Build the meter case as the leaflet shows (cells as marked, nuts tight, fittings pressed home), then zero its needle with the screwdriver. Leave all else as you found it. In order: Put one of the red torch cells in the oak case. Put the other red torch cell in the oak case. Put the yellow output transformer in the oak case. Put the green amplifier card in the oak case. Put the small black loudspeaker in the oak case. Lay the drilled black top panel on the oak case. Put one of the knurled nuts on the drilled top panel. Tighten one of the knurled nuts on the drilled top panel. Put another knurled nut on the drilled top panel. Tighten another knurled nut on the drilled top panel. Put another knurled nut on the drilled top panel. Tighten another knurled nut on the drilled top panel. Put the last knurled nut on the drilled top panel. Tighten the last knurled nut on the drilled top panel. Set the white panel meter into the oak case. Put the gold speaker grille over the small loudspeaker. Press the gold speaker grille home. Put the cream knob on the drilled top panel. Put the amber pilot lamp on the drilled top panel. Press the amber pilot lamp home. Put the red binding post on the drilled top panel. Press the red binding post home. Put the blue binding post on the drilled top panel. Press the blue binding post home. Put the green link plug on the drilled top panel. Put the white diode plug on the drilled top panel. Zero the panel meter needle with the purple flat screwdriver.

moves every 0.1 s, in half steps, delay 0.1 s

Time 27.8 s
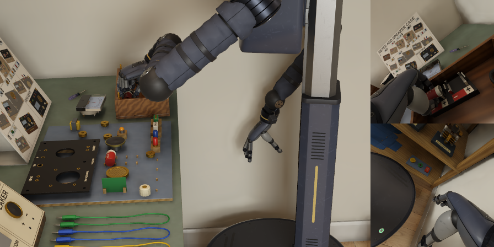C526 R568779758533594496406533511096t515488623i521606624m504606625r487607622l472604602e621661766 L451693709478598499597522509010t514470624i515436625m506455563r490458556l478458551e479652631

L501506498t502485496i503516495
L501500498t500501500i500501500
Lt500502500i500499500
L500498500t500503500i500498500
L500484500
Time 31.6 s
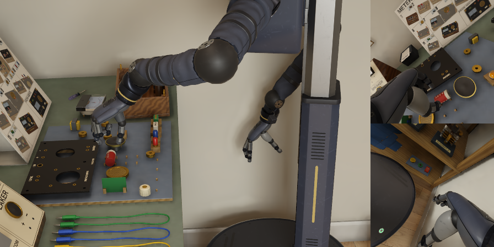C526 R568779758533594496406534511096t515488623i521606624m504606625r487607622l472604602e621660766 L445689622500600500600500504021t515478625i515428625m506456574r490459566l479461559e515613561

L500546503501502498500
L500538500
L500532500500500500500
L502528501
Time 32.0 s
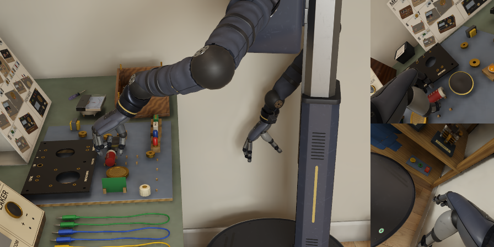C526 R568779758533594496406534511096t515488623i521606624m504606625r487607622l472604602e621660766 L445698622501600500600499503021t515478625i515428625m506456574r490459566l479461559e513616562

L500516500
hold
L500500500
Li499500500
Lt500495500i499504500
Lt500494500i500511500
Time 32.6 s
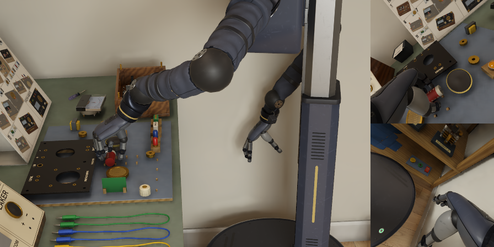C526 R568779758533594496406534511096t515488623i521606624m504606625r487607622l472604602e621660766 L445700622500600500600500503021t515478625i515428625m506456574r490459566l479461559e513617563

Lt500498500i500504500
Lt501490498i502509498m500500499r500500499l500499499
Lt502480494i503518494m500500497r500500497l501499498
Lt503470489i505527489l501500497
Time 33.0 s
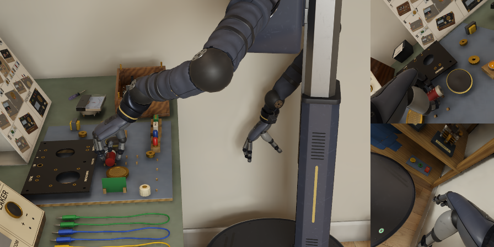C526 R568779758533594496406534511096t515488623i521606624m504606625r487607622l472604602e621660766 L445700622500600500600500503011t515472624i516435625m506456574r490459565l478461559e513617563

L502494501t503471489i504528488m500500497r500500497l501499497
L501470506i502529487m500500497r500500497
L501446516t502472489m500500497l500500498
L499436537500500503500t507472489m500500497r500500497l500500498
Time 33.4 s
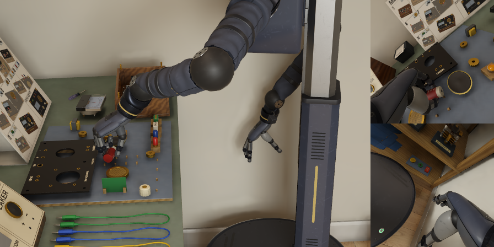C526 R568779758533594496406534511096t515488623i521606624m504606625r487607622l472604602e621660766 L445696623500600500600500503009t512470624i518436625m507456570r490459562l479460556e513617562

L504440564499500504500t508471488i505528488m500500497l500500498
L506458586499498504500e452530529
L505474598499498504500m500500497r500499497l500499498e437546545
L504482605499500507500e431552556
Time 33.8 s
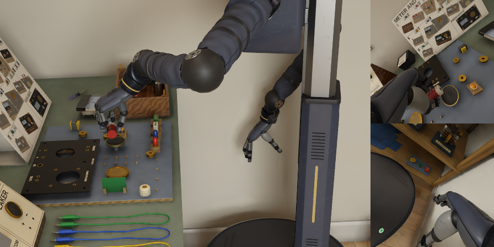C526 R568779758533594496406534511096t515488623i521606624m504606625r487607622l472604602e621660766 L446685640497600500600503504009t517470624i515436625m507456566r490459559l478460553e505621568

L506484606499500507500t503471488m500500497l500499498
L506482603499498507500
L506482603m500499498r500499499l500499499
L504484605499498504500
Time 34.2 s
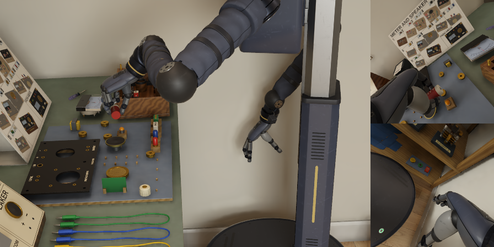C526 R568779758533594496406533511096t515488623i521606624m504606625r487607622l472604602e621660766 L447681662492600500600508505009t517470624i515436625m507456563r490459557l478459551e490633584

L504484605499500507500e441540601
L507482605499500507500e446530602
L506482603499498507500e452524610
L506482603499498507500e461520609
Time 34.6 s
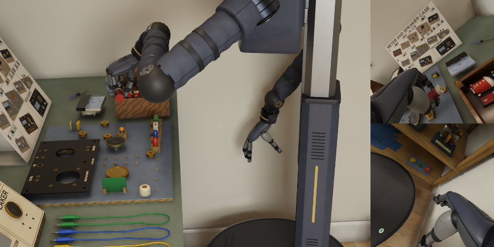C526 R568779758533594496406534511096t515488623i521606624m504606625r487607622l472604602e621661766 L448678682488599499599512506010t517470624i515436625m507455562r490458556l478458551e481639600

L507484605501500506500t501471488r500499499e469516611
L506484603501500506500e477510611
L506484603499498507500e482504610
L507492602499498507500e491502609
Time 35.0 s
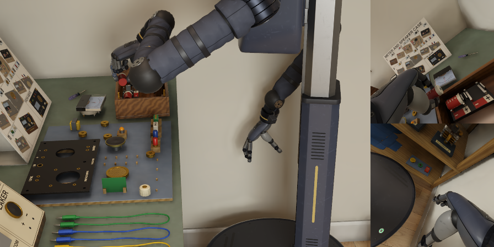C526 R568779758533594496406534511096t515488623i521606624m504606625r487607622l472604602e621661766 L449674705483599499598517507010t516470624i515436625m507455562r490457556l478458551e474643624

L508506597499500507500e501504600
L505534575e510512571
L502556547e516520541
L501558521502500501500e516522515
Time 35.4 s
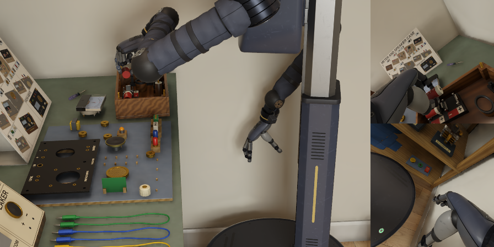C526 R568779758533594496406534511096t515488623i521606624m504606625r487607622l472604602e621660766 L450678723480598498598520507010t515470624i515436625m507455562r490457556l478458551e474644645

L502546504
L501524498
hold
L500500500
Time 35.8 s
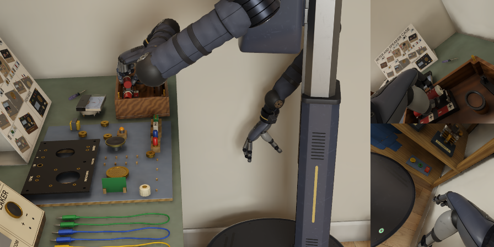C526 R568779758533594496406534511096t515488623i521606624m504606625r487607622l472604602e621660766 L450686725479598498598521507010t515470624i515436625m507455562r490457556l478458551e476648647

hold
L498502499
L500510500500506500500
L502520501500512500500
L503524500500512500500
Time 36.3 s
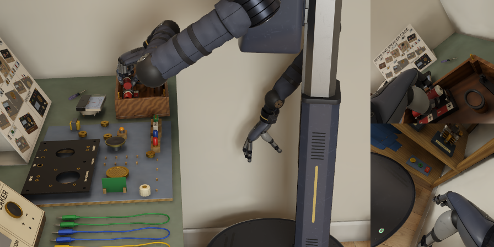C526 R568779758533594496406534511096t515488623i521606624m504606625r487607622l472604602e621660766 L450688725479598499598521504010t515470624i515436625m507455562r490457556l478458551e476648646

L501522498500508500500
L500520500
L500518500
L500522500
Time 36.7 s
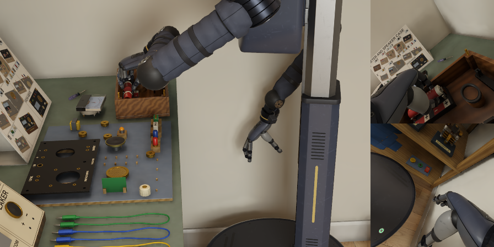C526 R568779758533594496406533511096t515488623i521606624m504606625r487607622l472604602e621660766 L450692725478598500598522500009t515470624i515436625m507455562r490457556l478458551e477649644

L500526500
L500520500
hold
L498514499
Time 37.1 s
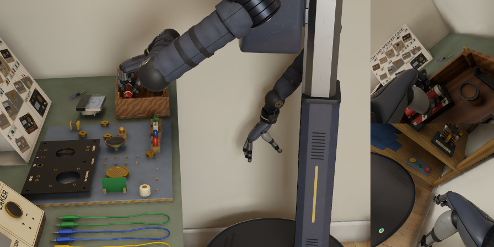C526 R568779758533594496406533511096t515488623i521606624m504606625r487607622l472604602e621660766 L450694725478598500598522500009t514469624i515435625m507455562r490457556l478458551e478650644

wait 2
L498506499t502486496i503515496
L500500500t500501500i500501500
Lt500502500i500499500
L500498500t500502500i500498500e494492498
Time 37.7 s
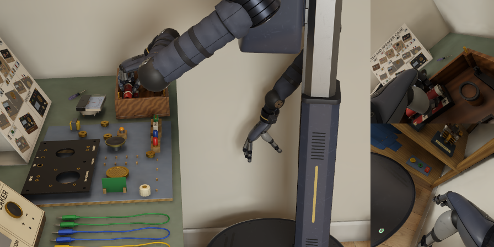C526 R568779758533594496406533511096t515488623i521606624m504606625r487607622l472604602e621661766 L450693725479598500598521500011t515470624i515434625m507455562r490457556l478458551e478650644

L500480500
L498456499t500501500
L498434499
L500426500t500502500i500501500m500501503r500502502l500501502
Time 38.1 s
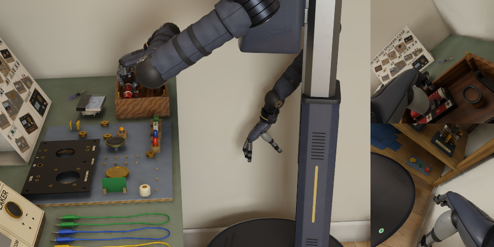C526 R568779758533594496406534511096t515488623i521606624m504606625r487607622l472604602e621660766 L450687725479598500598521500013t515472624i515433625m507455562r490457556l478458551e476648644

L502432501i500501500m500502507r500501503l500501503e482470506
L500444500i499500500m500501508r500502507l501502506
L500468500i500499500m500502505l501501503
Lm499500505r500501503
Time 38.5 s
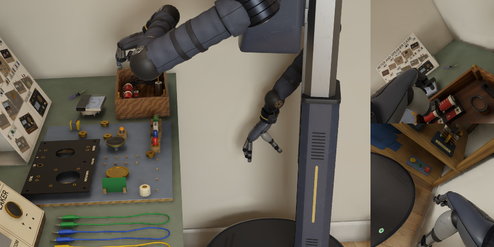C526 R568779758533594496406534511096t515488623i521606624m504606625r487607622l472604602e621660766 L450674725479598500598521500014t514474624i515433625m507457569r490459560l478460555e473642645

L500500500m500500502r500500502l500500502
Lm500500502r500500502
Lm500499502 B500500499
Lr500500502l500500502 B500500492
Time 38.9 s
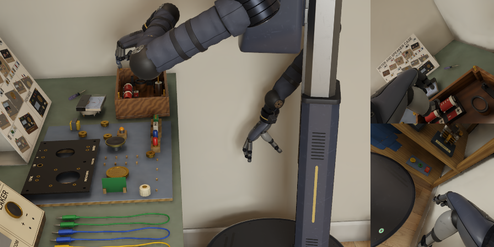C526 R568779758533594496406534511096t515488623i521606624m504606625r487607622l472604602e621660766 L450673725479598500598521500014t514474624i515432626m507457572r490460564l478460557e473642645

Lr500500502 B500500477
L502500501 B500500461
Ll501501501 B500500447
R502500501 L502500504 B500500438
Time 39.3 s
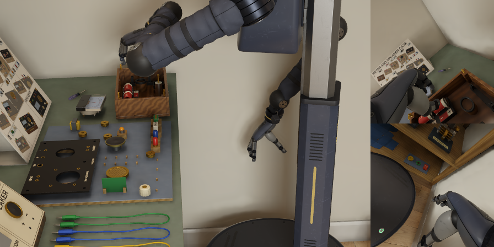C526 R574779758533594494408534519096t515488623i521606624m504606625r487607622l472604602e626660763 L454673735479598502597521492015t514474624i515432626m506456574r490460566l478460559e470642652

R503500500 B500500432
B500500430
B500500432
B500500438
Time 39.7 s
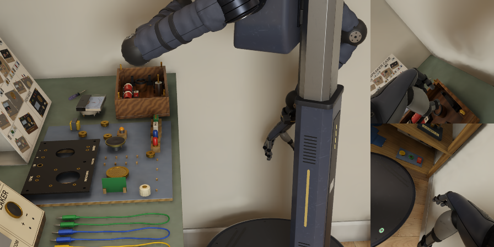C526 R588779756531594487413534537096t515488623i521606624m504606625r487607622l472604602e639660751 L465673758480598506594521472015t514474624i515432626m506456574r490460566l479461560e465642673

B500500449
B500500462
B500500478
L498500496
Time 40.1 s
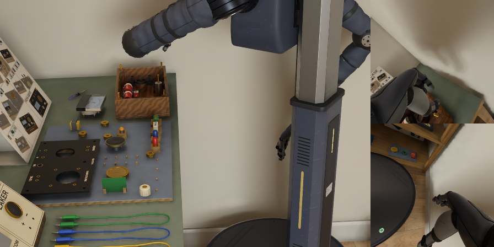C526 R597779754529594483419533549096t515488623i521606624m504606625r487607622l472604602e648660740 L476673773481598508589521459015t514474624i515432626m506456574r490460566l479461560e464642690

R497500500
hold
hold
hold
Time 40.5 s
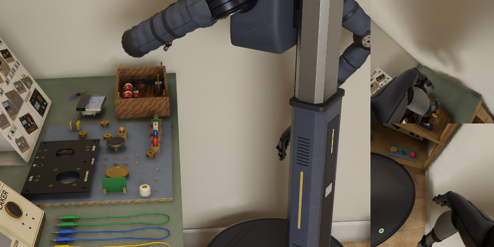C526 R597779753529594483420534549096t515488623i521606624m504606625r487607622l472604602e649660739 L476673773481598509589521459015t514474624i515432626m506456574r490460566l479461560e463642691

L481502472501510496500t501504501i500497500
L459504442503520490500t501507501i500494500
L443506417504526485500e442490366
L436508407504530482500t500504500e448478345
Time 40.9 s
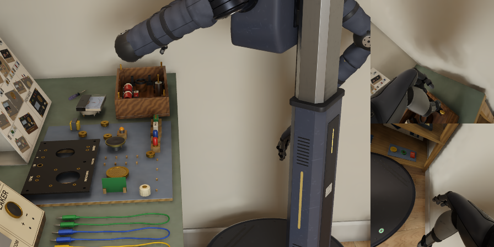C526 R597779754529594483420534549096t515488623i521606624m504606625r487607622l472604602e649660739 L471674765487598511585517451021t515478625i515428626m506456574r490460566l479461560e459642681

L434508406504532482500e461468335
L437508408504534482500e478458336
L439506406504534482500
L437506405504532482500
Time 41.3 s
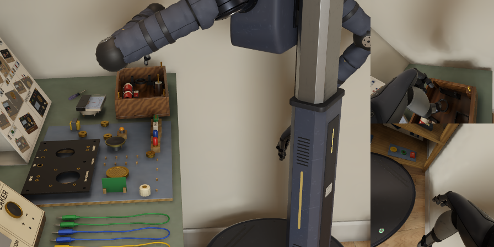C526 R597779753529594483420534549096t515488623i521606624m504606625r487607622l472604602e649661739 L458676745502599515573509432025t515481625i515426626m506456574r490460566l479461560e450636647

L434508406504532482500
L435508408504532482500
L435508411504532482500
L435508414504530482500
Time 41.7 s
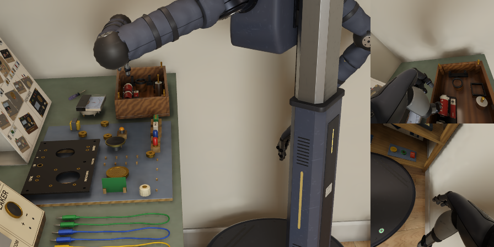C526 R597779753529594483420534549096t515488623i521606624m504606625r487607622l472604602e649661739 L445678725518597514555502416025t515481625i515426626m506456574r490460566l479461560e454624619

L435508414504530482500
L436508412502530484500
L436508412504532482500
L439508412504534482500
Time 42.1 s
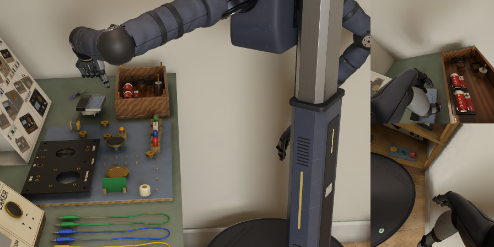C526 R597779753529594483420533549096t515488623i521606624m504606625r487607622l472604602e649661739 L432679705533594511536498407025t515481625i515426626m506456574r490460566l479461560e458617609

L439508412505534484500
L439508412504532482500e484514530
L441508416504532482500e477516546
L445508424503530487500e473518557
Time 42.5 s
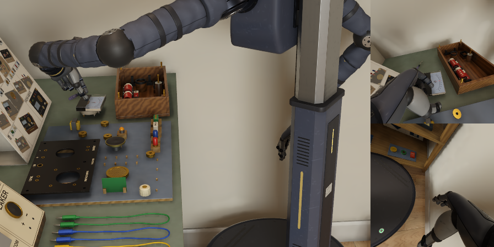C526 R597779753529594483420534549096t515488623i521606624m504606625r487607622l472604602e649660739 L419681686546588505512499401025t515481625i515426626m506456574r490460566l479461560e457620611

L462516445500522490500
L477524467501514493500
L489520484
hold
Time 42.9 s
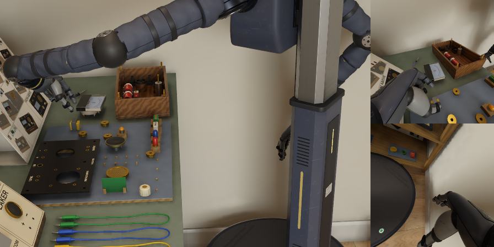C526 R597779753529594483420534549096t515488623i521606624m504606625r487607622l472604602e648660739 L412684675553585500499501400025t515481625i515426626m506456574r490460566l479461560e452624622

L500500500497502500500
hold
hold
hold
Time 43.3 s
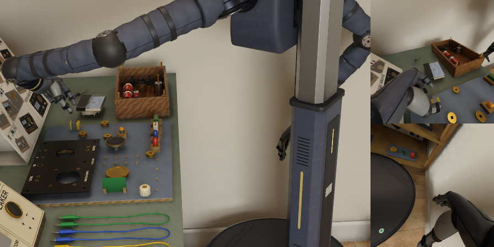C526 R597779753529594483420534549096t515488623i521606624m504606625r487607622l472604602e648660739 L411685675553585499497500400025t515481625i515426626m506456574r490460566l479461560e452624624

hold
L503522500
L503544500500502500500
L503548500
L502538501500502500500
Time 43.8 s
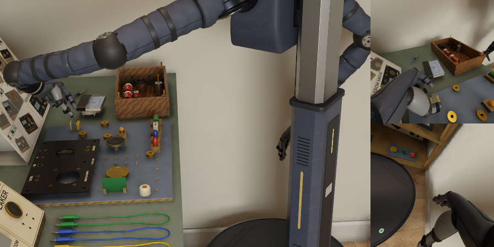C526 R597779753529594483420533549096t515488623i521606624m504606625r487607622l472604602e648660739 L412689675553585498497500400025t515481625i515426626m506456574r490460566l479461560e452626625

L503532500
L501528498
L500516500
hold
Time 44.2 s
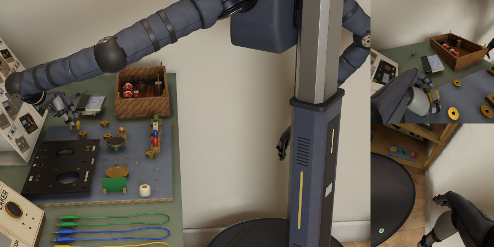C526 R597779753529594483420533549096t515488623i521606624m504606625r487607622l472604602e648660739 L412697675553585498496500400025t515481625i515426626m506456574r490460566l479461560e452630630

L500500500
hold
Lt500494500i500504500
Lt500488500i500512500
Lt500493499i500506499
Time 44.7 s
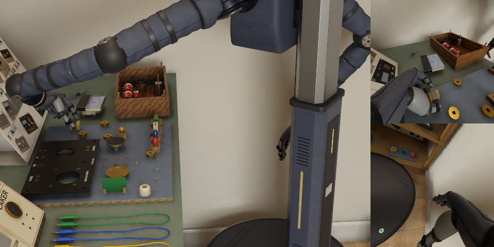C526 R597779753529594483420534549096t515488623i521606624m504606625r487607622l472604602e648660739 L412697675553585498496500400021t515478625i515428626m506456574r490460566l479461560e452630630

Lt500498500i500501500
Lt500493498i500508498
Lt501485496i502516496m500500497r500500497l500500498
Lt502478493i503523493
Lm500500497l501500497
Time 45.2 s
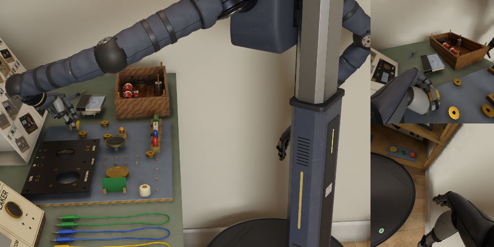C526 R597779753529594483420534549096t515488623i521606624m504606625r487607622l472604602e648660739 L412697675553585498496500400015t515474624i515432625m506456572r490460565l479461559e452630630

L500494500i503522493m500500497r500500497l501499497
L502470504m500500497
L508444509m500500497r500500497l500500498
L525434527m500500497r500500497l500500498e507464452
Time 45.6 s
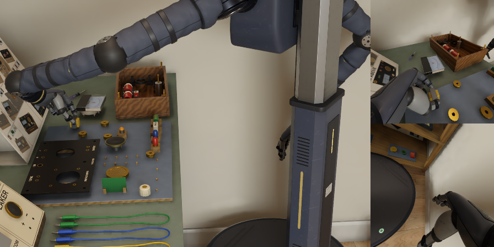C526 R597779753529594483420534549096t515488623i521606624m504606625r487607622l472604602e648660739 L412693675553585498496500400014t515473624i515432625m506456569r490460561l479460555e452629628

L544440547500498500500e511466450
L559458564500496500500m500500497r500499497l500499498e512478459
L566474572500496500500e508486473
L571484575501496498500m500500497l500499498
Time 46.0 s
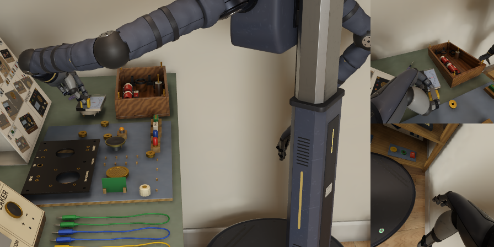C526 R597779753529594483420533549096t515488623i521606624m504606625r487607622l472604602e649660739 L422683686552585498498499400014t515473624i515432625m507456565r491459558l479460553e454623618

L569486577501496498500m500499498r499499498
L569486577501496498500
L571484575502496501500
L571484575502496501500
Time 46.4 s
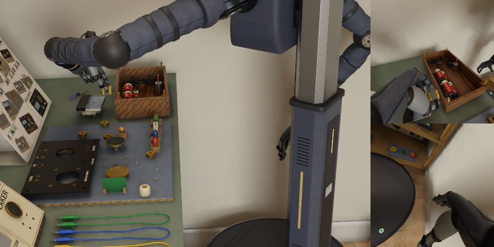C526 R597779753529594483420534549096t515488623i521606624m504606625r487607622l472604602e649660739 L437680703553585500500499400014t515473624i515432625m507455563r490458556l479459551e455622617

L571484575501496498500
L569486577501496498500e488500526
L568486576500496500500
L568484576500496500500
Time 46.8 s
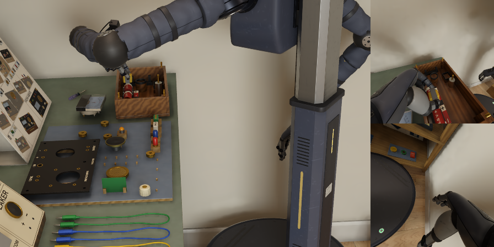C526 R597779753529594483420534549096t515488623i521606624m504606625r487607622l472604602e649660739 L454676721553585501503500400014t515473624i515432625m507455563r490458556l478459551e452623622

L571486575500496500500
L571494575502494501500
L567508570
L549536554
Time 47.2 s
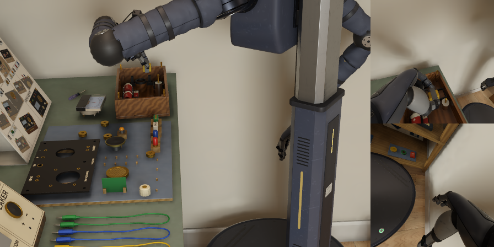C526 R597779753529594483420534549096t515488623i521606624m504606625r487607622l472604602e649660739 L469675737552585503506500400014t515473624i515432625m507455563r490458556l478459551e449626633

L530558533500498500500e501528534
L515558514e504522518
L503544502e504516508
L501524498
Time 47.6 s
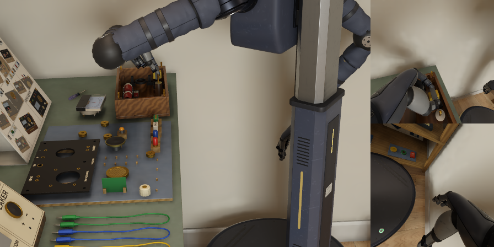C526 R597779753529594483420534549096t515488623i521606624m504606625r487607622l472604602e649661739 L473686742553585503507500400014t515473624i515432625m507455563r490458556l478459551e450631638

Lt501480494r500498500l500499499
hold
hold
L500502503487500497500
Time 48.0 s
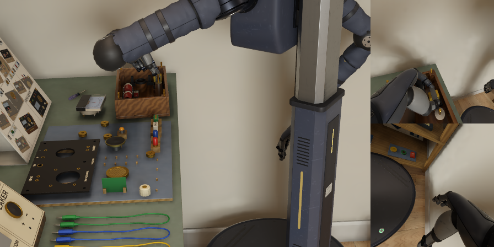C526 R597779753529594483420534549096t515488623i521606624m504606625r487607622l472604602e649661739 L474688742552585504507500400014t515473624i515432625m507455563r490457556l478458551e450632638

L502504504476502499500
L501506506480502500500
L499508502493500499500
L500504500
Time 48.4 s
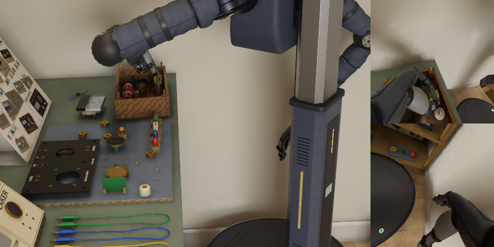C526 R597779754529594483420534549096t515488623i521606624m504606625r487607622l472604602e649661739 L474689742554584493506488401014t515473624i515432625m507455563r490456556l478458551e449631643

L498502499506500502500
L498504496516500502500
L499506492522500502500
L501506493514500501500
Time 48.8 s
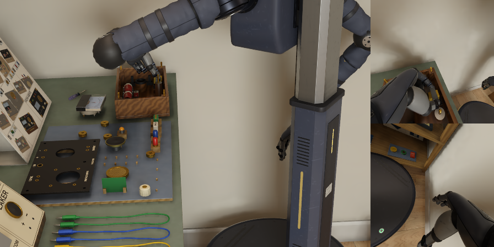C526 R597779753529594483420533549096t515488623i521606624m504606625r487607622l472604602e649661739 L474689742553585501506497400014t515473624i515432625m507455563r490456556l478458551e450633639

hold
hold
hold
L498496499
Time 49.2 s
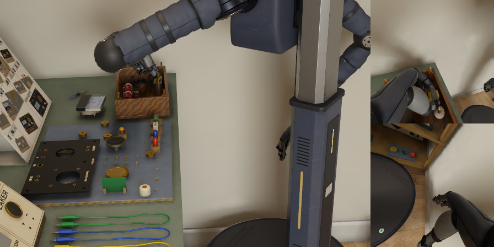C526 R597779753529594483420533549096t515488623i521606624m504606625r487607622l472604602e649661739 L474690742552585503506500400014t515473624i515432625m507455563r490456556l478458551e450633638

L498490499
L500490500501500498500
hold
hold
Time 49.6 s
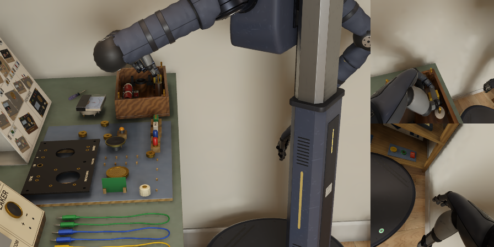C526 R597779753529594483420534549096t515488623i521606624m504606625r487607622l472604602e649661739 L474688741553585503507500400014t515473624i515432625m507455563r490456556l478458551e450633638

hold
L502500504486498499500
L502500507476498499500
L499502507481498498500
L499506502
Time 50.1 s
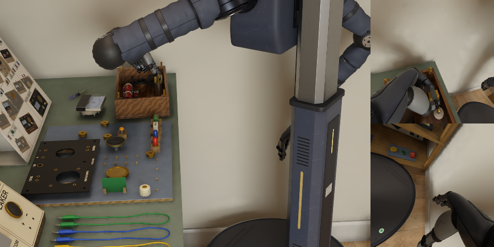C526 R597779753529594483420534549096t515488623i521606624m504606625r487607622l472604602e649661739 L474688742553584496507491401014t515473624i515432625m507455563r490456556l478458551e449631641

L500504500500500500500
L500502500506500502500
L500502497516500502500
L501504493522500502500
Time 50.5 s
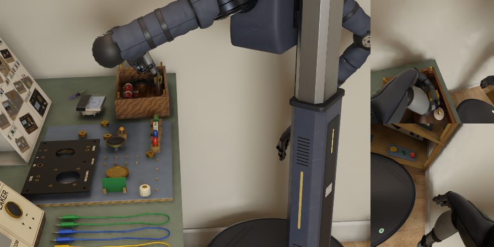C526 R597779753529594483420534549096t515488623i521606624m504606625r487607622l472604602e649661739 L474689742554584495508489401014t514473624i515432625m507455563r490456556l478458551e449632642

L501504493514500501500
hold
hold
L500500500500500500500
